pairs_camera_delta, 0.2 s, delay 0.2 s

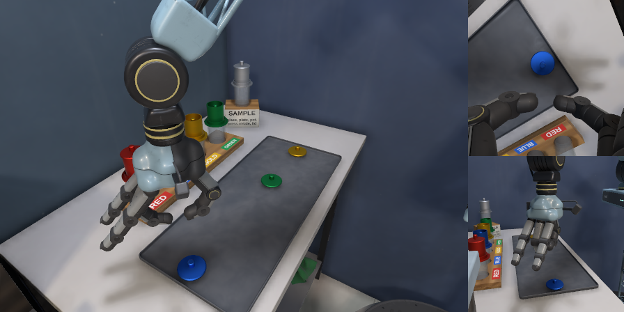R -104 117 550, 1 84 55, -95 18 -26, 20, tips 0 -23 158, 30 123 159, 0 20 160, -30 125 157. Camera 530, -2 -83 -55

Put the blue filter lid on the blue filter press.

position x=+16 y=+74 z=+23 grip=+1 thumb thumb_x=+0 thumb_y=+0 thumb_z=+0 index index_x=+0 index_y=+3 index_z=-2 middle middle_x=+0 middle_y=+0 middle_z=+0 ring ring_x=+0 ring_y=+1 ring_z=+0
